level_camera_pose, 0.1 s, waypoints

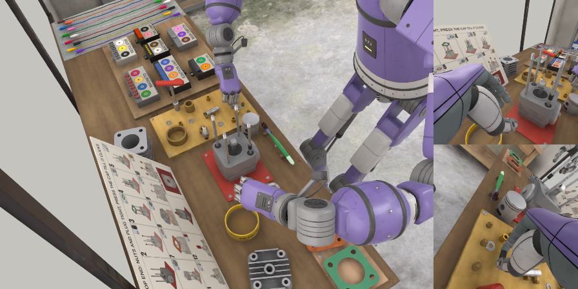R -47 872 815, -12 99 -5, 26 -2 -97, 3, tips 15 34 124, 16 59 125, 7 45 63, -10 43 55. L 18 738 417, 2 78 62, 97 14 -21, 28, tips 15 -25 125, 21 -69 125, 4 -68 125, -13 -69 122. Base. Camera 891, -9 80 59, 99 11 0
R488718454488599495526498403003t500500500i500500500m500500500r500500500 L505684354502578562597514479028t500500500i500500500m500500500r500500500 B500500500

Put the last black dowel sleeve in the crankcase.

R481718458488599495526498403000t500507498i501493498r500499501 L505684354502579562597514480029i500501500
